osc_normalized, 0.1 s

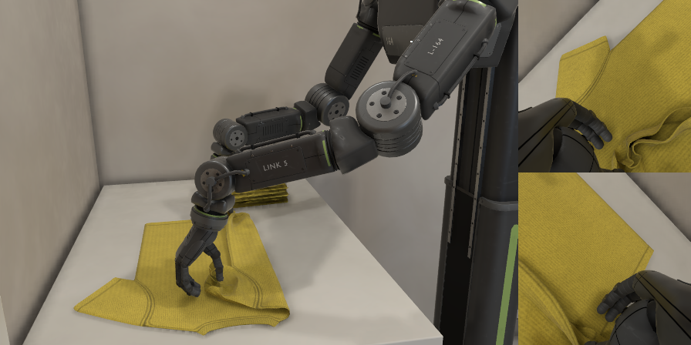R 514 -153 31, -34 -1 -94, 94 0 -34, 32, tips 13 17 105, 17 62 105, 3 61 105, -10 62 102, -23 64 92. L 569 198 34, -35 0 -94, -94 -1 35, 32, tips 13 -17 105, 18 -62 105, 3 -62 105, -10 -62 102, -23 -64 92. Base. Camera 590 984 464, -15 -95 -28, -99 16 -2

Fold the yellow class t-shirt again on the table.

[0.008, -0.006, 0.004, 0.000, 0.000, 0.000, 0.01, 0.000, 0.000, 0.000, 0.000, 0.000, 0.000, 0.000, 0.000, 0.000, 0.000, 0.000, 0.000, 0.000, 0.000, 0.000, 0.004, 0.000, 0.002, 0.000, 0.000, 0.000, 0.01, 0.000, 0.000, 0.000, 0.000, 0.000, 0.000, 0.000, 0.000, 0.000, 0.000, 0.000, 0.000, 0.000, 0.000, 0.000, 0.000, 0.000, 0.000]
